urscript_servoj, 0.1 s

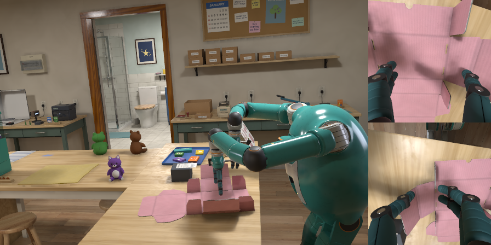R joints 86 60 -65 122 89 -90 -11, 387 -137 134, 7 2 -100, -3 100 1, 46, tips 0 -39 146, 12 24 147, -12 25 147. L joints 85 38 -63 91 83 -98 -19, 475 68 104, -1 3 -100, -3 100 3, 126, tips 0 75 145, 12 -74 147, -12 -74 147. Torso joints 477. Base. Camera 523 1587 732, 6 -98 -21, -100 -4 -8
servoj([1.5038, 1.0476, -1.1398, 2.1369, 1.5579, -1.5721, -0.1885]) # right
rq_move(161) # right
set_thumb([0.000, -0.039, 0.146]) # right
set_index([0.012, 0.024, 0.147]) # right
set_middle([-0.012, 0.025, 0.147]) # right
servoj([1.4886, 0.6666, -1.0933, 1.5947, 1.4425, -1.7063, -0.3401]) # left
rq_move(0) # left
set_thumb([0.000, 0.075, 0.145]) # left
set_index([0.012, -0.074, 0.147]) # left
set_middle([-0.012, -0.074, 0.147]) # left
set_torso([0.477])
set_base([0.000, 0.000, 0.0000])

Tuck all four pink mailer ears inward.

servoj([1.4986, 1.0374, -1.1517, 2.1821, 1.5154, -1.5653, -0.1360]) # right
rq_move(190) # right
set_thumb([0.000, -0.027, 0.146]) # right
set_index([0.012, 0.021, 0.147]) # right
set_middle([-0.012, 0.021, 0.147]) # right
servoj([1.4735, 0.6416, -1.1076, 1.5808, 1.4183, -1.6860, -0.3356]) # left
set_thumb([0.000, 0.075, 0.146]) # left
set_middle([-0.012, -0.074, 0.146]) # left
